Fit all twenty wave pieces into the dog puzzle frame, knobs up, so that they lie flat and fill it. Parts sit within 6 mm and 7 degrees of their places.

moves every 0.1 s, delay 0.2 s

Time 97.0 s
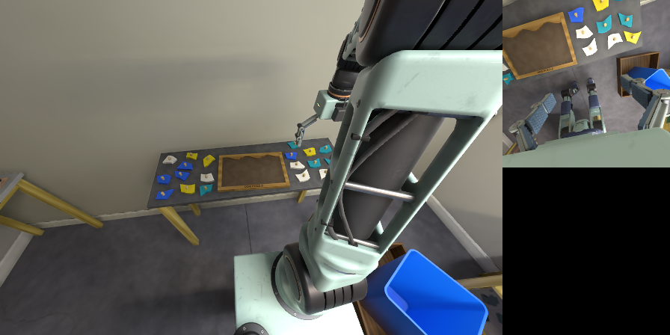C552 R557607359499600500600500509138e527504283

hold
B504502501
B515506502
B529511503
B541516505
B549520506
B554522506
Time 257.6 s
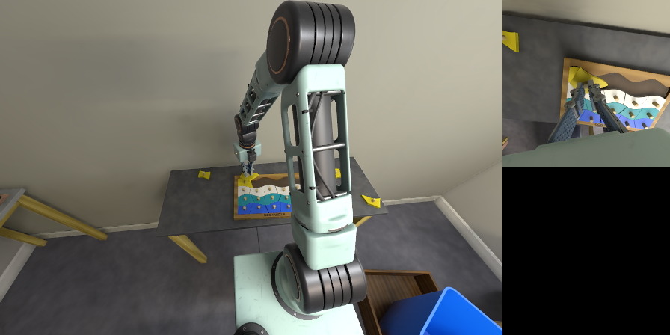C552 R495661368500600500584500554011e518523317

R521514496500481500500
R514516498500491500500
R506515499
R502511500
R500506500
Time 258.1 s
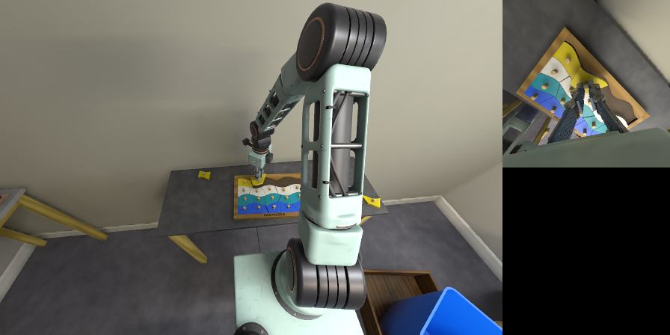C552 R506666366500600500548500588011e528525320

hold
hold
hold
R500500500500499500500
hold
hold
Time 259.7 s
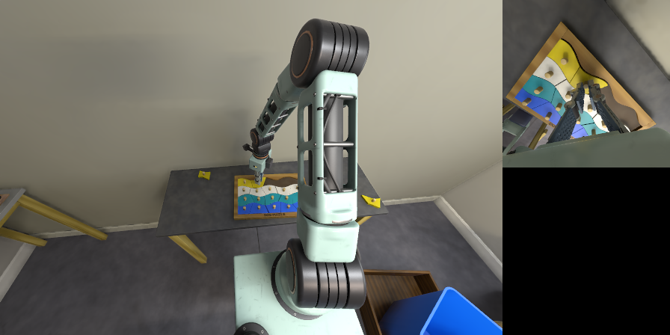C552 R507674366500600500547500588011e527529325

R500500500500499500500
hold
R500500500500500500500
hold
R500500500500500500510
hold
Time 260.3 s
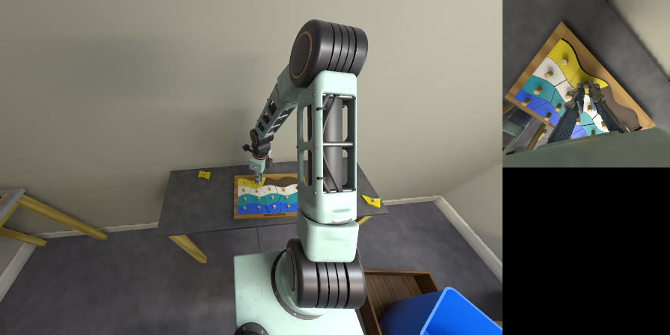C552 R507674366500600500547500589011e527529325

hold
hold
R500499500500500500507
R501493500
R499486500
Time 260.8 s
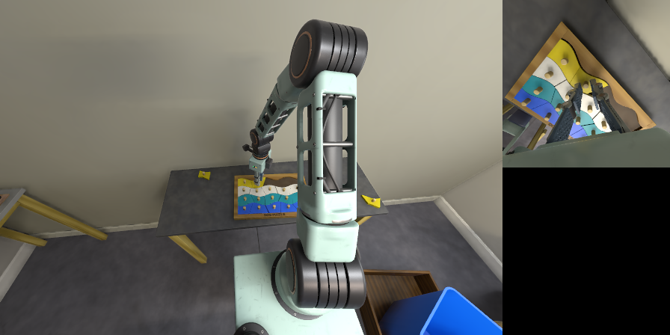C552 R507674366500600500547500589021e527529325

R493481501
R483480503500498500500
R469483507500496500500
R456488510500494500500
R450493511501493499500
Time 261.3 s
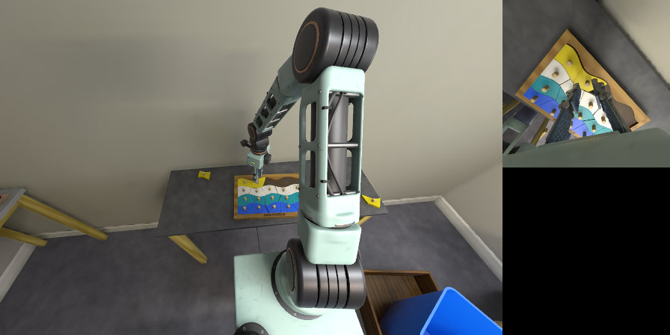C552 R505668366500600500546500589028e526525321

R448496512501492499500
R449499511501492500500
R448499512501491501500
R449500511501492500500e478518510
R448501511501492500500
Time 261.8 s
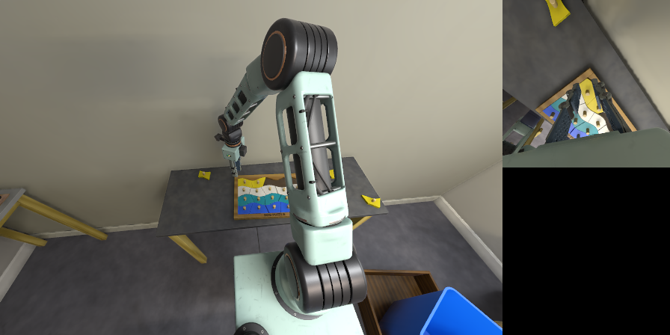C552 R477663373501600501533499594028e513529324

R449504511501492500500
R450505511501492501500
R454508510501492501500
R460510509501492500500
R472512506501494500500
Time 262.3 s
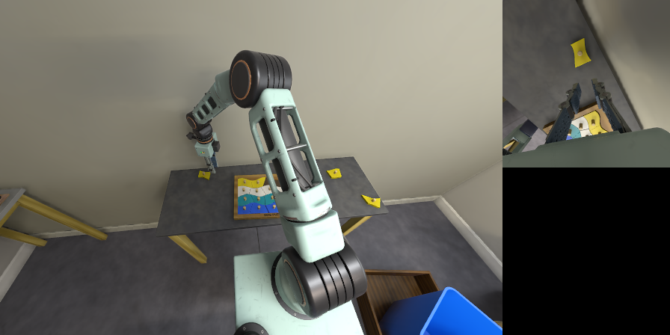C552 R452663378501600502520498598028e499541329

R485512503501496501500
R495508501
R499505501501499501500
hold
hold
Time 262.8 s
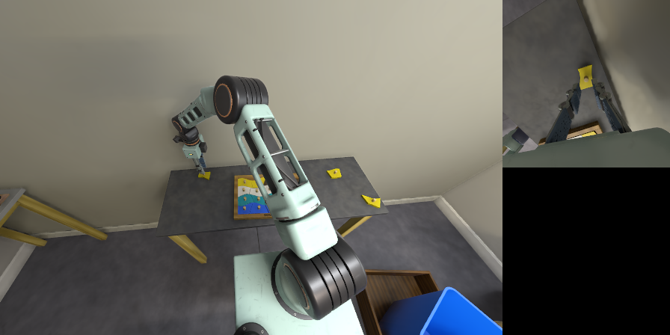C552 R436669381501600503508497600028e491551332

hold
hold
hold
R500499500500495500500
R500499501500490500500
R500499501500489500500
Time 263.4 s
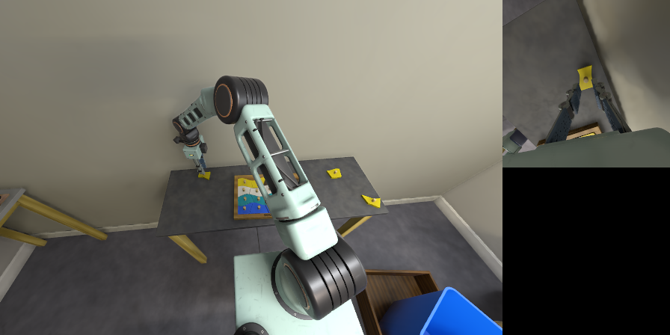C552 R436670382500600503508497600028e491551332

R500499501500489500500
R499499500500493500500
hold
hold
hold
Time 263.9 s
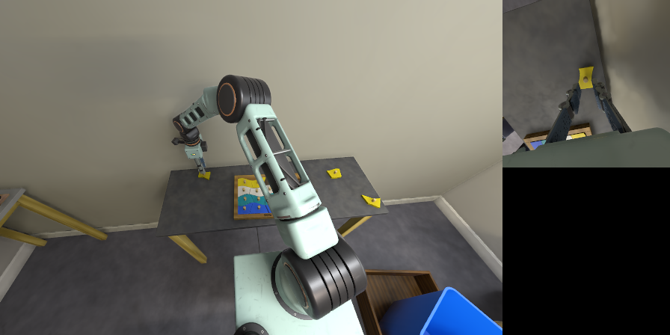C552 R436669382500600503491497600028e493551333

hold
R500505500
R500510500
R499514500
R499515500500500500493
R500513500
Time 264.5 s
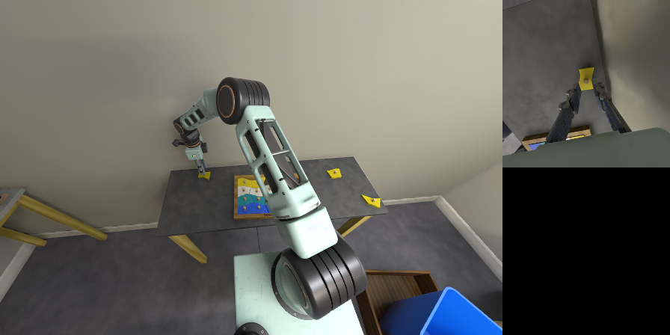C552 R436672382500600503491497600028e492553333

R500509500
hold
hold
hold
R500500500500500500485
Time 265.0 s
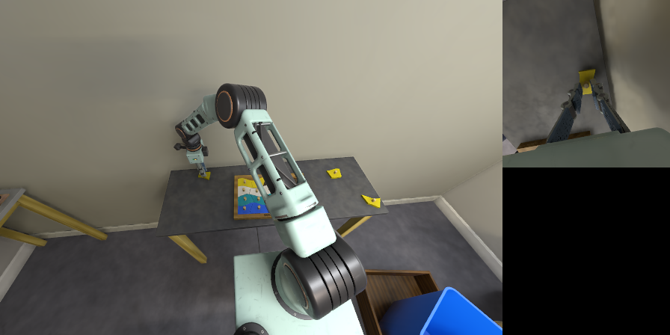C552 R436677382500600503491497600021e491556334

hold
hold
hold
hold
hold
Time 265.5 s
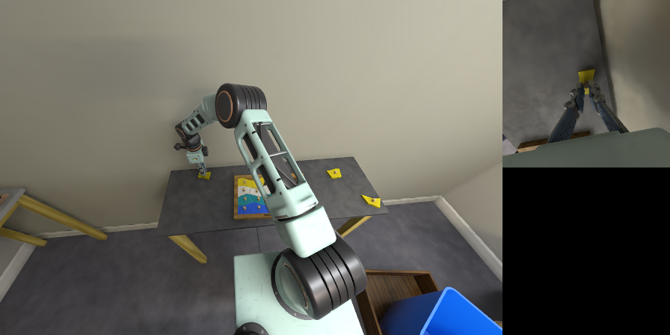C552 R436677382500600503491497600011e491556334

hold
hold
R500493500
R502484500
R509474499
R518470498500502500500
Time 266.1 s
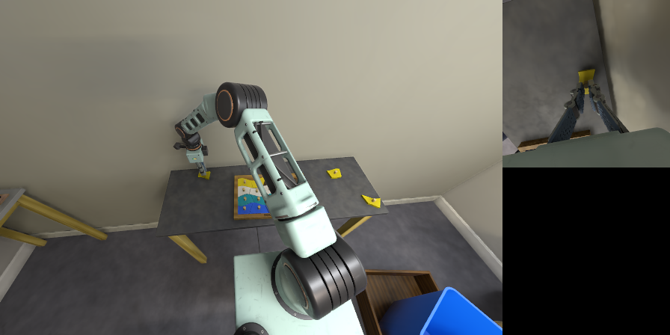C552 R436675382500600503491497600011e491555334

R532471497500508500500
R544477496499516500500
R552484496499527500500
R553489495499536499500
R554492494499543499500
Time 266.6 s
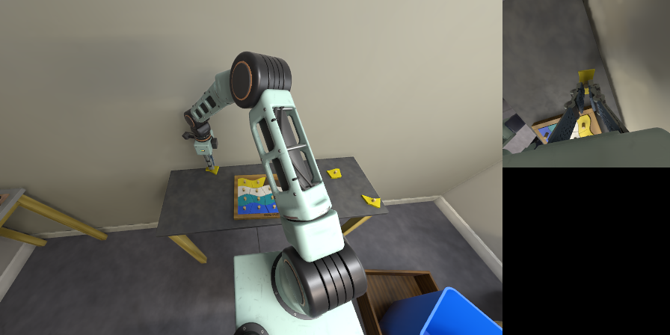C552 R449662381500600504503496600011e501541329

R553494495499547499500
R554496495500550499500
R553498495500549499500
R554499494499550499500
R554499495499549500500
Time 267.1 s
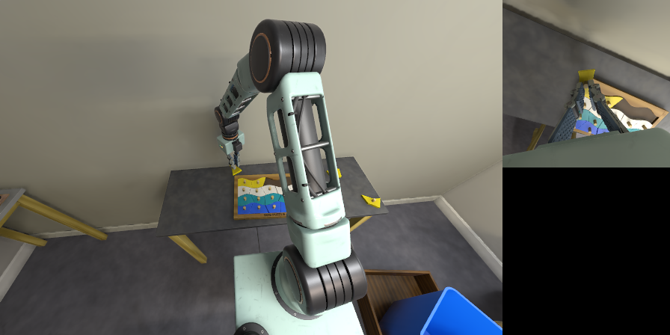C552 R478658378502600502574497567011e510528321

R554500495500549499500
R553501495500549499500
R553501494500549499500
R554502495500549499500
R554503495500549499500
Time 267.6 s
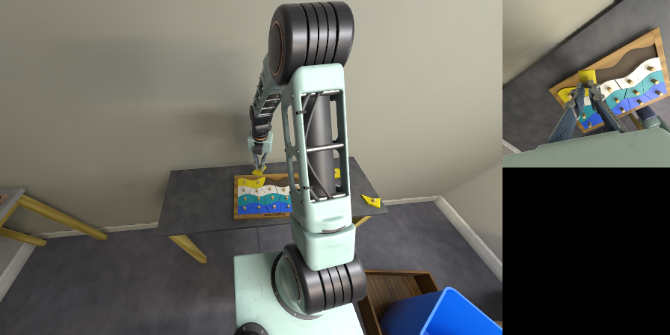C552 R507657375503600499598497479011e516523317

R553505495499547499500
R554507494500543499500
R552508495500537499500
R547512495500527500500
R539516496500517500500
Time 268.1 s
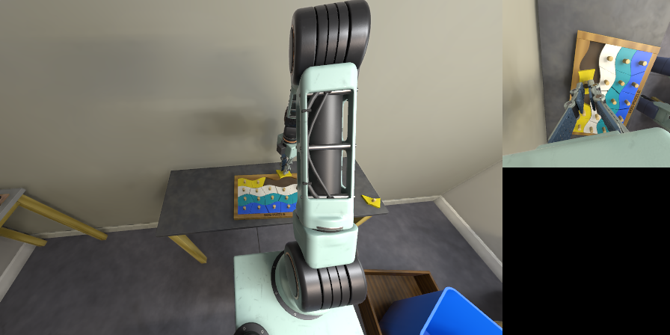C552 R539660371502600496539496408011e522523318

R524518497500508499500
R510516499
R502512500
R500507500
hold
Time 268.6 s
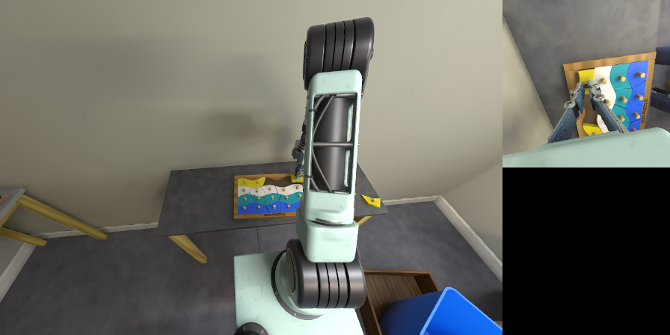C552 R554668370501600496517496402011e530528324

hold
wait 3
R498501500500501501500
R497502500
R498504500
R500505500
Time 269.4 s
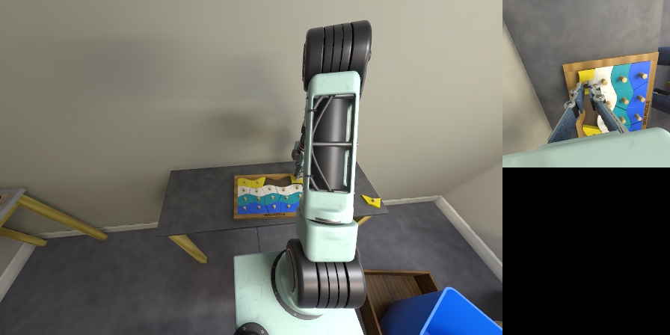C552 R554670370501600496517496402011e530530325

R501506500
R501506499
R501505499
R501504500
hold
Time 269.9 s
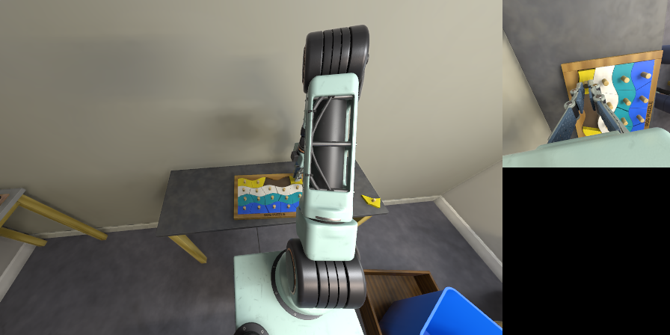C552 R553672370500600496517496401011e531531327

R500501500
hold
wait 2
R500501500500500500510
hold
hold
